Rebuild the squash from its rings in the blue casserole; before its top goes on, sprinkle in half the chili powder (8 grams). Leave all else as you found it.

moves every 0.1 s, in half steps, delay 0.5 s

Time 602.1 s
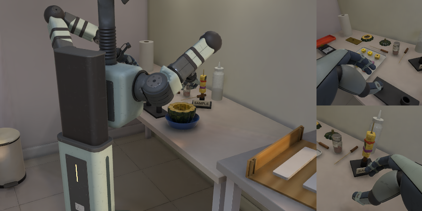C522 R538649686466582546581501558046t513510605i520568605m505569605r492534555e549571594 L470625691568574500500500400025t513479604i520442606m505442605r491466555e380554653

B542556501
B542557501
B542558500
B543558500
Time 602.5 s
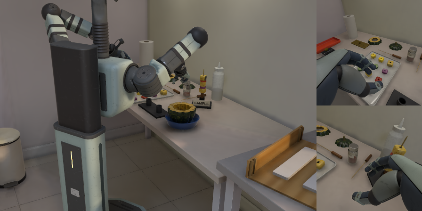C522 R528650709466582546581501558046t513510605i520568605m505569605r492534555e541571613 L460625713568574500500500400025t513479604i520442605m505442605r491466555e371554672

B543558501
B543558501
B542558500
B542557500
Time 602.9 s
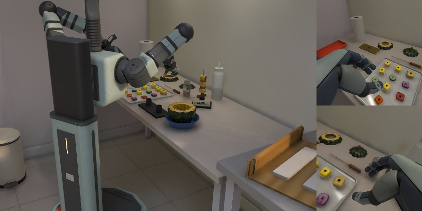C522 R515650738466582546581501558046t513510605i520568605m505569605r492534555e529571642 L448625742568574500500500400025t513479604i520442606m505442605r491466555e359554700

B541555501
B539554501
B538552500
B537550500
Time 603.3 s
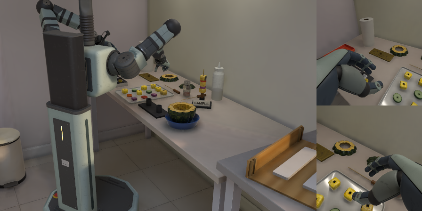C522 R501650771466582546581501558046t513510605i520568605m505569605r492534555e513571679 L433625775568574500500500400025t513479604i520442605m505442605r491466555e343554737

B535547500
B532545500
B530542501
B528538501
